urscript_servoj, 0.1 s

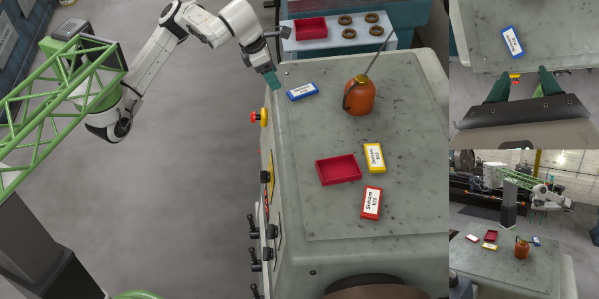R joints 7 112 58 110 77 103 -68, 587 -426 103, 20 -29 -94, -82 -57 0, 60. Torso joints 594. Camera -293 -859 943, 53 39 -75, 48 -87 -11
servoj([0.1301, 1.9504, 1.0156, 1.9203, 1.3418, 1.7960, -1.1937])
rq_move(92)
set_torso([0.594])

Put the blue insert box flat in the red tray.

servoj([0.1609, 1.9320, 1.1337, 1.8729, 1.5046, 1.7284, -1.2531])
